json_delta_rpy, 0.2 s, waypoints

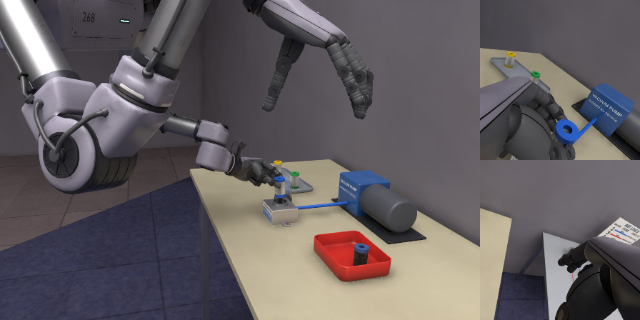R 505 -196 1279, 0 0 -100, 100 0 0, 96, tips 15 -12 123, 26 105 124, 5 106 125, -16 106 122, -40 102 103. L 368 374 964, 85 0 -53, 0 -100 0, 26, tips 14 -26 124, 22 -67 125, 5 -67 125, -12 -43 56, -28 -40 51. Base. Camera 548 -719 1354, -25 93 -28, 96 27 1

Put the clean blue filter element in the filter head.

{"left": {"position": {"x": 0.0, "y": 0.1, "z": -5.4}, "grip": 0.11, "thumb": {"thumb_x": 2.4, "thumb_y": -16.9, "thumb_z": -4.4}, "index": {"index_x": -0.9, "index_y": 9.3, "index_z": -2.7}, "middle": {"middle_x": 0.0, "middle_y": 8.4, "middle_z": -2.8}, "ring": {"ring_x": 0.2, "ring_y": -0.1, "ring_z": 0.0}, "little": {"little_x": 0.4, "little_y": 0.7, "little_z": 0.6}}, "base": {"forward": -0.1, "left": 0.0, "turn_left": 0.0}}
